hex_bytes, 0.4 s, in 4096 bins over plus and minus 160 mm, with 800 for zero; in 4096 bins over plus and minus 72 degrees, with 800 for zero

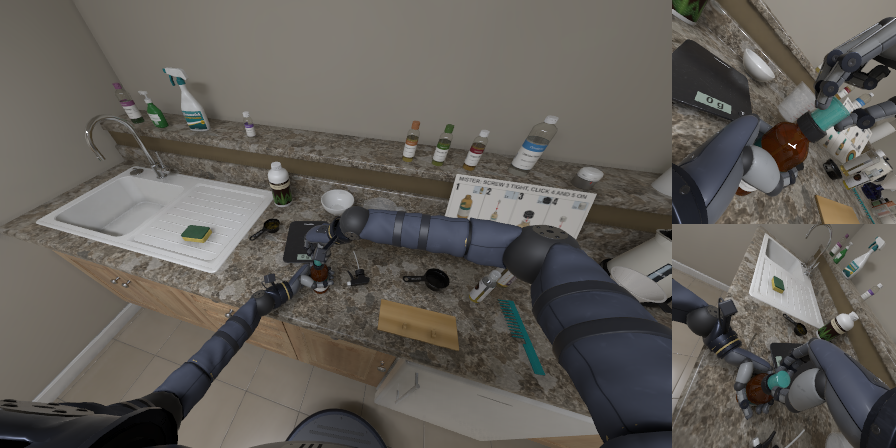R -51 534 398, -2 100 0, -79 -1 61, 16, tips 16 31 124, 22 63 125, 6 61 125, -10 43 56, -22 42 51. L -18 637 399, 99 11 -4, -3 -5 -100, 15, tips 15 -23 123, 21 -57 124, 4 -50 123, -11 -58 120, -28 -74 109. Base. Head 8 45. Camera 1616, 0 71 71, 100 0 0

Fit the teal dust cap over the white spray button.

8007FF798800800800FBD800800800800800800800800800800800800800800800800800800800800800FFF80080080080080080080080080080080080080F80C800800800800800800
